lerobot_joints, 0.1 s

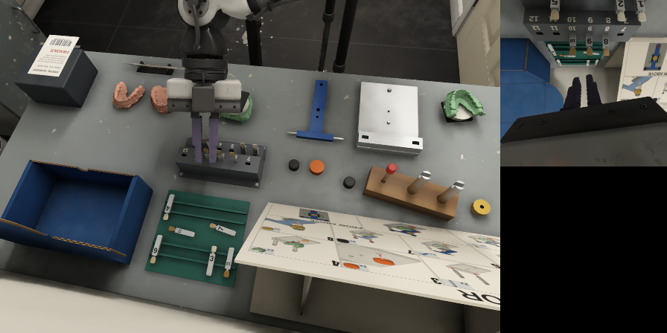R joints -31 104 98 122 132 74 74, 764 -223 120, 74 -10 -66, 1 99 -15, 12. Torso joints 647. Base. Camera 1018 -112 609, -42 -7 -90, 2 100 -9
{"j1.pos": -31.0, "j2.pos": 103.8, "j3.pos": 97.7, "j4.pos": 122.0, "j5.pos": 132.2, "j6.pos": 74.4, "j7.pos": 74.2, "grip.pos": 11, "t1.pos": 647.0, "forward.pos": 0.0, "left.pos": 0.0, "turn_left.pos": 0.0}

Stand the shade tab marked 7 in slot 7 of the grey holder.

{"j1.pos": -29.3, "j2.pos": 102.0, "j3.pos": 95.4, "j4.pos": 116.0, "j5.pos": 129.0, "j6.pos": 76.7, "j7.pos": 70.5, "grip.pos": 11, "t1.pos": 647.0, "forward.pos": 0.0, "left.pos": 0.0, "turn_left.pos": 0.0}
